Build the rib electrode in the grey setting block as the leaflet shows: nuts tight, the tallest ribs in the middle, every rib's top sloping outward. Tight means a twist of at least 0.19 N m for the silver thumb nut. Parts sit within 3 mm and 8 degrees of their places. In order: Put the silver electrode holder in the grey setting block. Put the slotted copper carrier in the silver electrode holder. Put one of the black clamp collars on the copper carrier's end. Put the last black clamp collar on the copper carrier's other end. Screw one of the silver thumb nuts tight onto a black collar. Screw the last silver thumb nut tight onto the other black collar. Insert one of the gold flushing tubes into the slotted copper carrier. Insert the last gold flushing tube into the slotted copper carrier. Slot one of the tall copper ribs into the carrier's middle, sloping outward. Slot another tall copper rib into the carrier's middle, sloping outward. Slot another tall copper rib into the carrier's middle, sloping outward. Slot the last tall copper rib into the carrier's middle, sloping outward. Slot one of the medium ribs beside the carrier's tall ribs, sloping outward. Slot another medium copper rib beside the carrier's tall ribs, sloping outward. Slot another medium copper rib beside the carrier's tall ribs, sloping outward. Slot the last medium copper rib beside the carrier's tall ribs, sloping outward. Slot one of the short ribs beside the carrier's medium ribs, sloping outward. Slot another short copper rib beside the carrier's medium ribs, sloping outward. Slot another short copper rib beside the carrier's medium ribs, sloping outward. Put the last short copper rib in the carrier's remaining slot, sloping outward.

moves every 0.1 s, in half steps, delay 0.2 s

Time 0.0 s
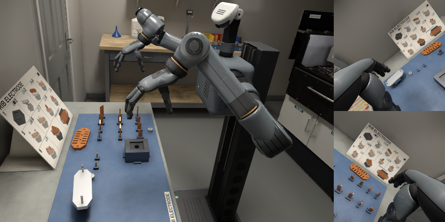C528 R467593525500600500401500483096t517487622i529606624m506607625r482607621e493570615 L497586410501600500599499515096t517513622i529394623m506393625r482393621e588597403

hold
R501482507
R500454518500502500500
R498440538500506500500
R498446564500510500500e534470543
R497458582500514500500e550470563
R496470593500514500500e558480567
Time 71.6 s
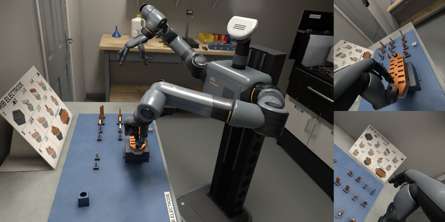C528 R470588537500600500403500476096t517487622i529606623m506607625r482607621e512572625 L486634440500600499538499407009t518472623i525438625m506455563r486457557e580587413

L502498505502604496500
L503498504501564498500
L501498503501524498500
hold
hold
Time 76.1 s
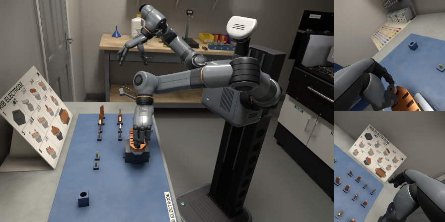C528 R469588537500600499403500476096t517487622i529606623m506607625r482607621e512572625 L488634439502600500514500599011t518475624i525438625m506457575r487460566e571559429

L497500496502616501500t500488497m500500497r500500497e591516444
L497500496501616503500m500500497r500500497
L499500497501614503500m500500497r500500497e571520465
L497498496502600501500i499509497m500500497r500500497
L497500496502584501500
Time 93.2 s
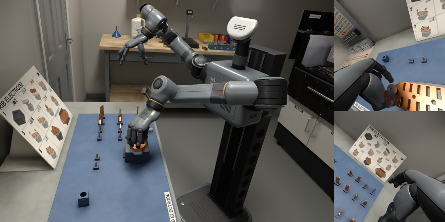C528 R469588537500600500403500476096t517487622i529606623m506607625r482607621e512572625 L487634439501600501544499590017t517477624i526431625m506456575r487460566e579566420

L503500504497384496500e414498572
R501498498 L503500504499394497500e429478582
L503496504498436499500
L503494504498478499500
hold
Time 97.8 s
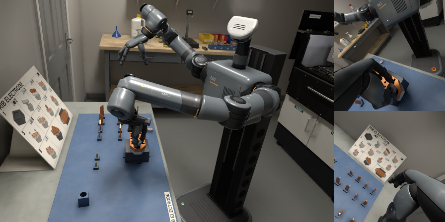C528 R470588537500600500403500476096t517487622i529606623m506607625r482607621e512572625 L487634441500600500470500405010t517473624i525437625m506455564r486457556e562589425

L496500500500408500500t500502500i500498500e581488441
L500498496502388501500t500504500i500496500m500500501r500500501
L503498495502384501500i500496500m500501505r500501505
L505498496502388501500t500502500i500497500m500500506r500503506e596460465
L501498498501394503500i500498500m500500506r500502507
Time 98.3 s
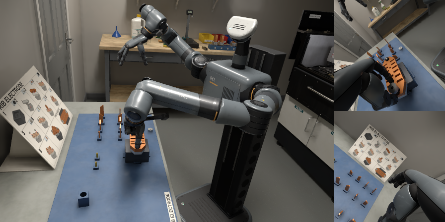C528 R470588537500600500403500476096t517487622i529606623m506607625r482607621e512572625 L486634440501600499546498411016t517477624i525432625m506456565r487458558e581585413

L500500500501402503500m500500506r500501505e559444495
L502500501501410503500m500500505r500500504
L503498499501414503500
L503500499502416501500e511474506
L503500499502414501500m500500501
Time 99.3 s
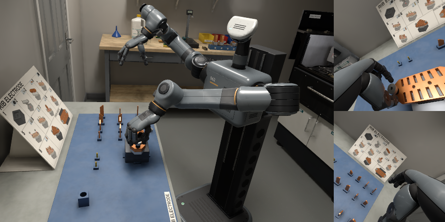C528 R470588537500600500403500476096t517487622i529606623m506607625r482607621e512572625 L487634439501600501569498573018t517478624i526430625m506456575r487460566e587569415

L503500504496384498500e406492559
L503500504496382498500t500499500
L504500505499382497500e417496571
L503500506499398497500e436476579
L502496505499442497500
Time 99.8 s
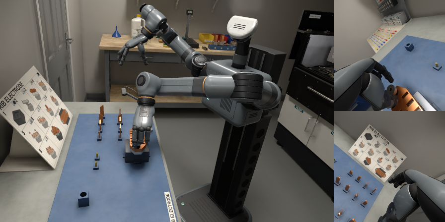C528 R469588537500600500403500476096t517487622i529606623m506607625r482607621e512572625 L488634439501600501478499598017t517477624i526430625m506456575r487460566e565567430

L503496504499480497500
hold
hold
hold
L497500501500504500500t500498500i500501500e502490505
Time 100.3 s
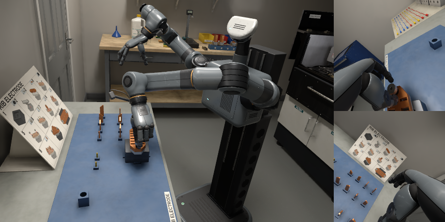C528 R470588537500600500403500476096t517487622i529606623m506607625r482607621e512572625 L488634440502600500453501588017t517477624i526430625m506456575r487460566e560565436

L500500500500506500500t500494500i500505500e502482508
L501498498500506500500e505482507
L501498498500506500500t500495500i500505500e503486506
L500500500500506500500t500500499i500505500
L501500498500514500500t500500499i500505500
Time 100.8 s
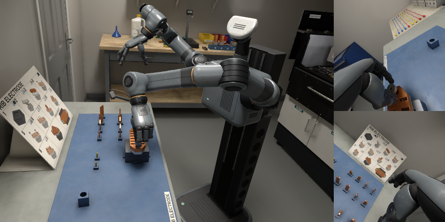C528 R469588537500600500403500476096t517487622i529606623m506607625r482607621e512572625 L488634440502600500457501590012t517474624i525435625m506456575r487460566e560561438

L500500496500550500500t500496499i500502499
L500500496502592501500t501491498i500505498m500500498r500500499
R503498499 L500500496502612501500t501486497i500507497m500500497r500500497
L500498496502614501500t500486497i499508498
L500500496502614501500m500500497r500500497
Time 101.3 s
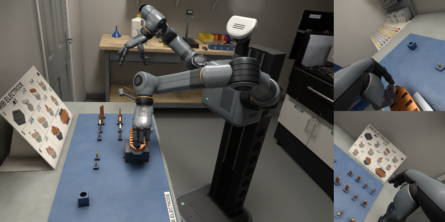C528 R469588537500600499403500476096t517487622i529606623m506607625r482607621e513572625 L487634440502600500525499597009t518473624i525439624m506456573r487460564e571559429

L498500495501616503500m500500497r500500497e591514444
L498500495501616503500m500500497
L498500495502614501500m500500497r500500497
L497500494502600501500t501488497m500500497r500500497e548514478
L495500493501584503500
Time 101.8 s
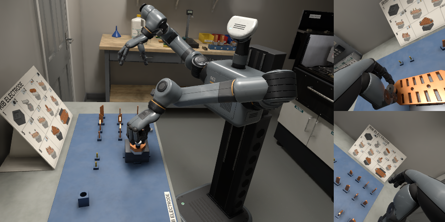C528 R470588537500600499403500476096t517487622i529606623m506607625r482607621e512572625 L487634440502600500597498526008t517472624i525439625m506456568r487460560e592563416

L495500493501578503500m500500497r500499498
L494500494502576501500e499534486
L493500496500576500500e488558480
L492500498500576500500t499488497m500499498r500499499e475578480
L492500498502588501500e456596486
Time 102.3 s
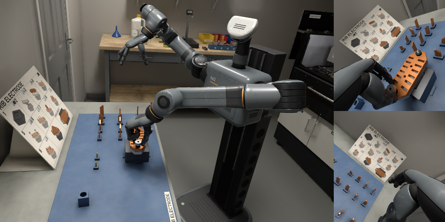C528 R470588537500600499403500476096t517487622i529606623m506607625r482607621e512572625 L487634440502600499593498462009t518473624i525439625m506456565r487459558e594570412

L492500498503602499500e433584503
R496502500 L494500499503610499500
L493500501503614499500
L494500503503616499500e390520562
L495500504503614499500
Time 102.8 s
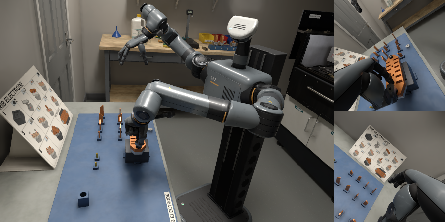C528 R470588537500600500403500476096t517487622i529606623m506607625r482607621e512572625 L487634440501600499524499403009t518472624i525438625m506455563r487458557e576589415

L494500506500578500500e426498558
L494500506500534500500e466494530
hold
hold
L497500501
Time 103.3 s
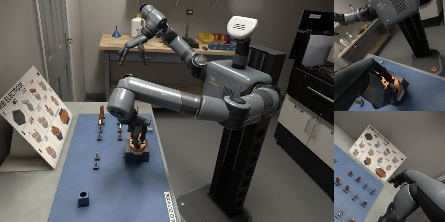C528 R470588537500600500403500476096t517487622i529606623m506607625r482607621e512572625 L487634440500600500468500405009t517471624i525437625m506455563r487458557e562589425

hold
hold
hold
Lt500491498r500499499
L495500504500498500500t500496499i500505499
L494500508t500501500i500499500r500501500
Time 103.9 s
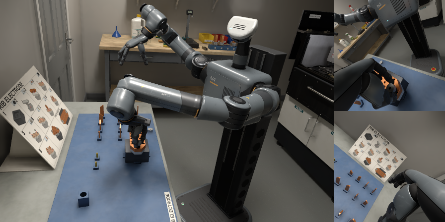C528 R470588537500600500403500476096t517487622i529606623m506607625r482607621e512572625 L487634440500600500468500405008t517471623i525437625m506455563r487458557e562589425

L494500506500496500500r500501501
L494500506500486500500t500501500i500498500
L495500502500448500500t499501500i500498500
L496500498500408500500t499502500i500497500e581490441
R504498497 L503498495502388501500t500504500i501495500m500501505r500501504
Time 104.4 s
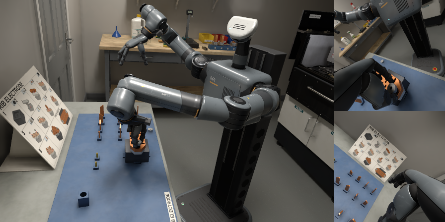C528 R469588537500600500403500476096t517487622i529606623m506607625r482607621e512572625 L486634441501600499478500403013t517474624i525435625m506455563r487458557e565589422

L506498494502384501500t500505500m500500506r500501505e609468447
L503498495501388503500t500502500m500500506r500502506
L499498497501394503500m500500506r500501505
L500500500502404501500t500499500m500501505r500500504e557450494
L502500501501412503500i500501500m500501504
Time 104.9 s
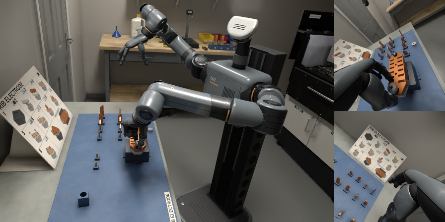C528 R470588537500600500403500476096t517487622i529606623m506607625r482607621e512572625 L486634439502600499577498436019t516478624i526430625m506455571r487460564e590581410

L503498499499416502500r500500502
L503500499499416502500r500500501e510470507
L501500498499414502500
L501500498499410502500e477482513
L503500499500398500500
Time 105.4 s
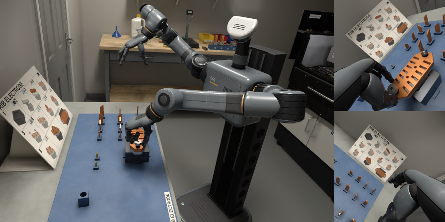C528 R470588537500600500403500476096t517487622i529606623m506607625r482607621e512572625 L487635439502600500600498503017t516477624i526431625m506456574r487460567e595571412

L503498499498388499500
L502498501497384501500e419484538
L502498501497382501500
L504498502496382498500e407492557
L503498504497384496500
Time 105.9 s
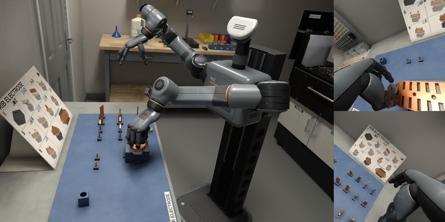C528 R469588537500600500403500476096t517487622i529606623m506607625r482607621e512572625 L487634439500600501542499591017t516478624i526431625m506456575r487460567e578568419

L503500506497384496500e417496571
L503502506499398497500e433476580
L502496505498440499500
hold
hold
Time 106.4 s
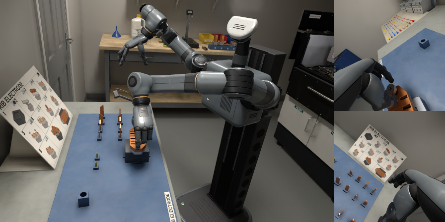C528 R469588537500600500403500476096t517487622i529606623m506607625r482607621e512572625 L488634440501600500457500590017t516478624i526431625m506456575r487460567e560565436

L502500496
R500500500
hold
L500500500
hold
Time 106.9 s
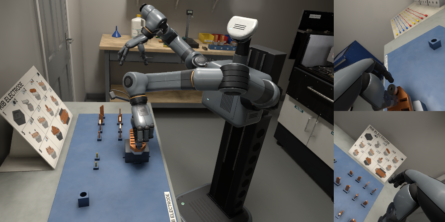C528 R469588537500600500403500476096t517487622i529606623m506607625r482607621e512572625 L488634440501600500454501589017t516478624i526431625m506456575r487460567e560565436

hold
hold
hold
L500500500500502500500t501498500i500503500e501488507
L500500500500506500500t500494500i499507500e502484510
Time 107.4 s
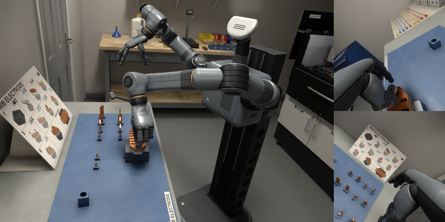C528 R469588537500600500403500476096t517487622i529606623m506607625r482607621e512572625 L488634440501600500454501589017t516478624i526431625m506456575r487460567e560565436

L500500500500506500500e502486508
L500500500500506500500t500494500i499507500e502488505
L501500498500506500500t500500499i499507499e504490502
L501500498500512500500t501496499i500504499
L502500496500550500500t501492498i500507497m500500499r500500499
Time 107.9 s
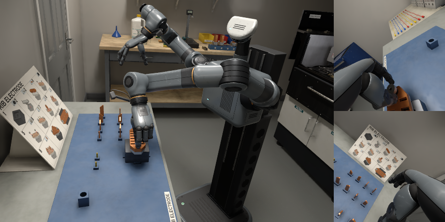C528 R469588537500600500403500476096t517487622i529606623m506607625r482607621e512572625 L488634440501600500459501591010t517474624i525437626m506456575r487460567e561561438

L499500497500592500500t501489498i500507497m500500497r500500497
L500500496500612500500t500491498i500506498
L500500496502614501500t500490498m500500497r500500497
L500500496502616501500t500489498i499507498m500500497r500500497
L498500495502616501500t500488497i499509497m500500497r500500497e589516443
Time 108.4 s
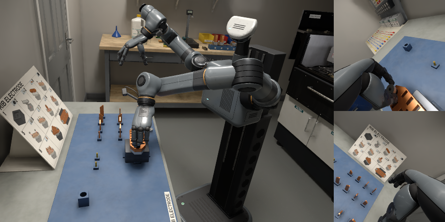C528 R469588537500600499403500476096t517487622i529606623m506607625r482607621e512572625 L487634439502600499525500597010t517474624i525439625m506456572r487460564e575560426

L498500495502616501500t500487497i499510497m500500497r500500497
L498500495502612501500t500488497m500500497r500500497
L498500495501600503500m500500497e547514480
L497500494501586503500m500500497r500499498
L497500494502578501500
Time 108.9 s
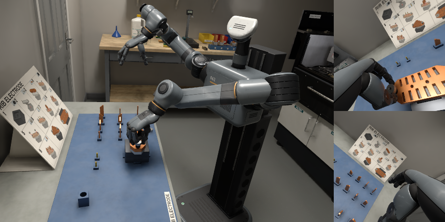C528 R470588537500600499403500476096t517487622i529606623m506607625r482607621e512572625 L487635440502600500597498526009t517473624i525439625m506456567r487460559e594564415

L496500495502576501500e499532486
L494500494502576501500m500499498r500499499e489562478
L494500494500578500500e475586478
L495500497500590500500e455596487
L495500497503604499500
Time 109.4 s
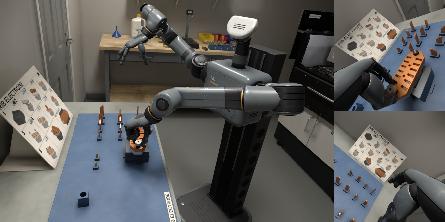C528 R470588537500600499403500476096t517487622i529606623m506607625r482607621e512572625 L487635440501600499589498455010t517474624i525440625m506456564r487458557e592576411

L495500497503612499500
R497502501 L496500500502614501500
L495500502502616501500e392516563
L496500503501612498500
L496500503501574498500
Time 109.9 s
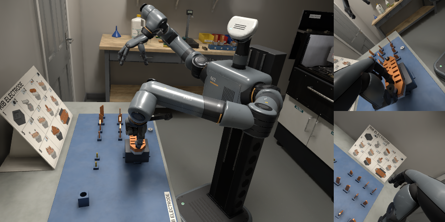C528 R470588537500600500403500476096t517487622i529606623m506607625r482607621e512572625 L487634441500600500501500400009t517472624i525438625m506455563r487458557e570589418

hold
L496498503500506500500
hold
Lt499489497r500499499
Lt499494499i500505499m500501503
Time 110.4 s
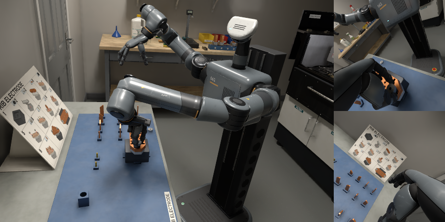C528 R470588537500600500403500476096t517487622i529606623m506607625r482607621e512572625 L487634441500600501468501405009t517472624i525438625m506455563r487458557e562590425

Lt499506502i501489502m500502521r500500501
Lt499523502i503468501m500482549r500502504
Lt499536499i503464500m500449556r500503507
Lt501531497i503469496m500437538r500502507
R501498498 L501500498t501520496i502483496r500500506
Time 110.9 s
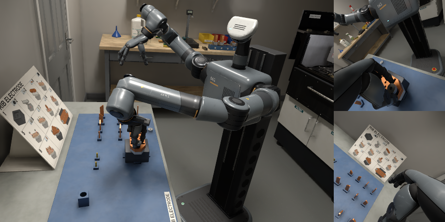C528 R469588537500600500403500476096t517487622i529606623m506607625r482607621e513572625 L486634441500600500468501405034t516485626i527418628m506452600r487459559e561590426

R502498496 L502500496m500479500
Lt500505499m500493500r500500502
Lm500497500
L502500501500494500500t500492501i499506501m500503500
L504500497500460500500t500488502i499512501m500510500e540492467
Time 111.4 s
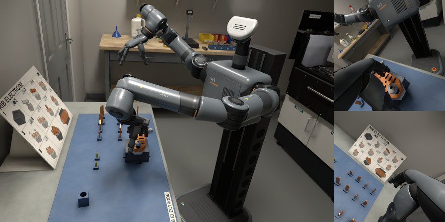C528 R469588537500600500403500476096t517487622i529606623m506607625r482607621e512573625 L486634441501600500468501405096t517513622i529394623m506393625r487460566e561590426

L505500491498420499500t500485502i499515501m500512500
L506498492500398500500t500490501i499512500m500512500
L506500497501392503500i499512500m500512500e602476443
L502500501501392503500i499512500m500512500
L501498503502394501500t500498498i499512500m500512500
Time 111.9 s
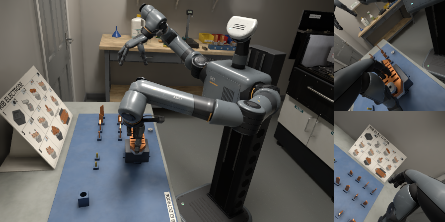C528 R470588536500600500403500476096t517487622i529606623m506607625r482607621e512572625 L487635439501600499536499407069t517496626i527413625m506409625r487460567e580586413

R498500504 L499498506502402501500t500492499i499512500m500512500e566448490
L500500504499410502500t500490500i500505500m500512500
L501498503499416502500t500489500i500505500m500505500
L501500503501418503500t500489500m500505500
L501500503501418503500t500494500i500501500m500501500e502472508
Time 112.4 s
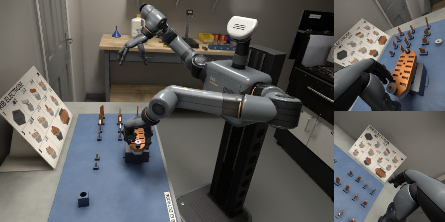C528 R469588537500600500403500476096t517487622i529606623m506607625r482607621e512572625 L487635440502600499593497463046t517489624i526427625m506426625r487460567e595575410

L501500503499410502500i500503499m500505499r500500499
L499498502499400502500t500499500i500501500m500502500r500500501
L497500501499394502500m500501500r500500501e442486524
L497500501498392499500t500494499i500502500m500502500r500500499
L497500501498392499500t500496500i500499500m500499500r500500499
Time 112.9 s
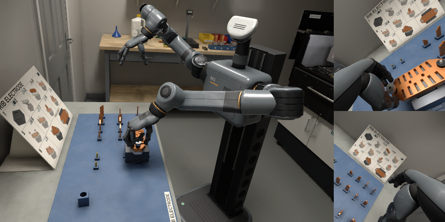C528 R470588537500600500403500476096t517487622i529606623m506607625r482607621e512572625 L487635440501600501589499545035t517481624i526430624m506430624r487460567e589570414

R500500500 L499500502498392499500t500496500i500501500m500501500e413490549
L499498502498392499500t500499500i500499500m500499500r500500501
L499498502498392499500
L501502503499392497500t500501500m500499500e422498567
L501502503500394496500e430474585
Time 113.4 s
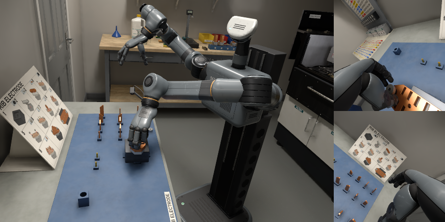C528 R469588537500600500403500476096t517487622i529606623m506607625r482607621e512572625 L487634440500600500509500600030t517476623i526430625m506430624r487460566e568569426

L501498503499424497500e452472570
L500496504498468499500
L502498501
L504500497501500498500
hold
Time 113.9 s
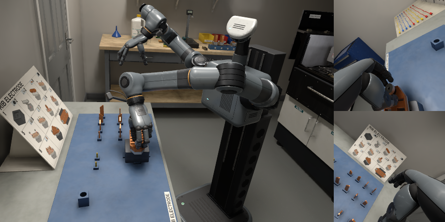C528 R469588537500600500403500476096t517487622i529606623m506607625r482607621e512572625 L487634440501600499448501585031t517477623i526430624m506429625r487460567e558565438

Lt500499500m500501500
L499500502500502500500t500495500i500504500m500505500
L499500502500504500500e501490507
L500500500500504500500t500496500i500504500m500505500e502486510
L500498500500504500500t500496500i500504500m500505500e502486510
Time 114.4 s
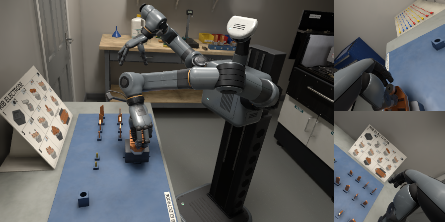C528 R469588537500600500403500476096t517487622i529606623m506607625r482607621e512572625 L487634440502600500449501586024t517474623i525433624m506433625r487460567e558564439

L502500501500504500500i500504500m500505500e503488506
L500500500500504500500t500501500i500504500m500502500
L500500500500504500500t500499500i500501500
L500500500500504500500t501488496i500505498m500506497r500500498
L500500500500520500500t502477493i499509497m500510496r500500497
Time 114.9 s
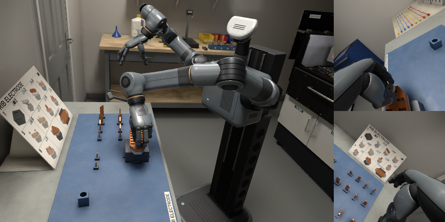C528 R469588537500600500403500476096t517487622i529606623m506607625r482607621e512572625 L487634440502600500452501588019t517472624i525436625m506436625r487460567e558562440

L499500502500540500500t503473490i499512496m500513494
L502498501502552501500t502475491r500500497
L501498498502554501500i499512496m500514494r500500497
L501500498500556500500i499513496r500500497
L501500498500556500500i499512496m500513494r500500497
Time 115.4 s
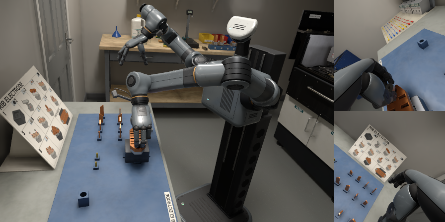C528 R469588537500600500403500476096t517487622i529606623m506607625r482607621e512572625 L487635440502600500481500598015t518469623i525437624m506438624r487460563e565560435

L501498498502556501500
L501500498502554501500t502475490m500512495r500499497
L501500498500554500500
L501500498500556500500
L502500496502552501500r500499498
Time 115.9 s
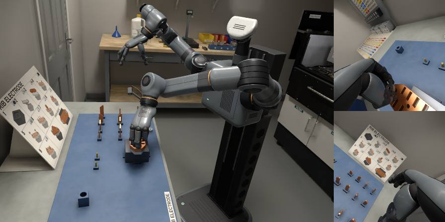C528 R469588537500600500403500476096t517487622i529606623m506607625r482607621e512572625 L487635440502600500532500595015t518469623i525438624m506438624r487459559e575559426

L502500496502544501500
L499500497500538500500e533502481
L499500497500538500500
L499500497502540501500
L499500497502538501500
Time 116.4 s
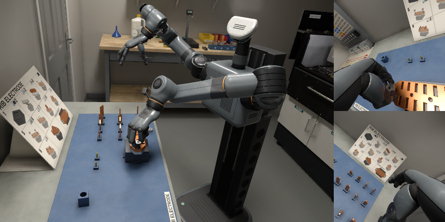C528 R470588537500600500403500476096t517487622i529606623m506607625r482607621e512572625 L487635440502600499572499570015t519469623i525437624m506439624r487458556e585560420

L499500497500530500500t499475491r500499500
L499500497500520500500
R499500502 L498500499500516500500e510498498
L498500499502514501500
L498500499502512501500t497475490
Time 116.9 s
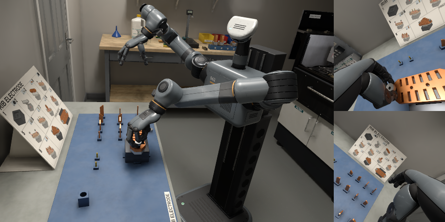C528 R469588537500600500403500476096t517487622i529606623m506607625r482607621e512572625 L487635440501600499586499551014t520469623i525437624m506439624r486457556e590562417

L498500499500512500500
L498500499500514500500
L498500499500514500500
L498500499500514500500
L500500500500498500500
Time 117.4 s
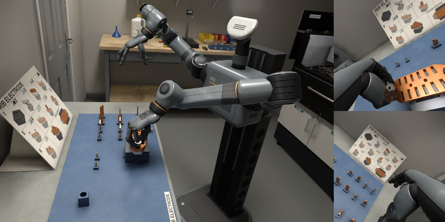C528 R470588537500600500403500476096t517487622i529606623m506607625r482607621e512572625 L487635440501600499592499540014t519469623i525437624m506439624r486457556e592563416

hold
hold
hold
Lt497475490
L498500499500504500500
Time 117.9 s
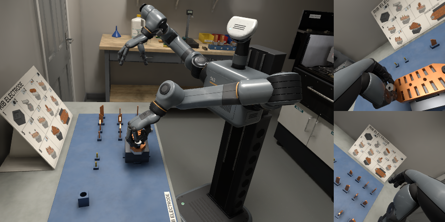C528 R469588537500600500403500476096t517487622i529606623m506607625r482607621e512572625 L487635440501600499592499540015t519469623i525437624m506439624r486457556e592563416

L499500497500514500500
L500500496503524499500
L500500496503530499500
L500500496500532500500
L500498496500532500500
L499498497500532500500
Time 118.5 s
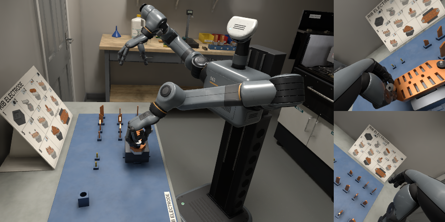C528 R469588537500600500403500476096t517487622i529606623m506607625r482607621e512572625 L487635440501600500597499523015t518469623i525437624m506439624r486457556e595564415

L499498497500530500500e504498500
L499498497500528500500
L499498497500518500500t496475490m500510495
hold
hold
